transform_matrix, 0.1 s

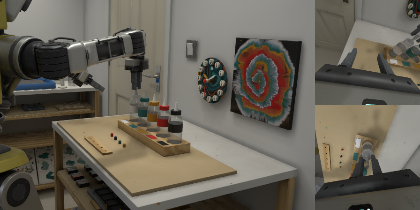R 591 -159 198, 0 0 -100, 100 -7 0, 22. L 589 40 173, 70 -43 -57, -52 -85 1, 61. Base. Camera -697 -956 448, 86 46 -21, 48 -88 3
right matrix: 0.069 0.998 -0.002 0.591 0.998 -0.069 0.002 -0.159 0.002 -0.002 -1.000 0.198; gripper: 0.022
left matrix: 0.488 -0.524 0.698 0.589 -0.295 -0.851 -0.433 0.040 0.821 0.006 -0.571 0.173; gripper: 0.061
base: 0.000 0.000 0.000

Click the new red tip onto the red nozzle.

right matrix: 0.069 0.998 -0.001 0.591 0.998 -0.069 0.001 -0.159 0.001 -0.002 -1.000 0.205
left matrix: 0.488 -0.525 0.698 0.589 -0.295 -0.851 -0.433 0.040 0.821 0.005 -0.570 0.172
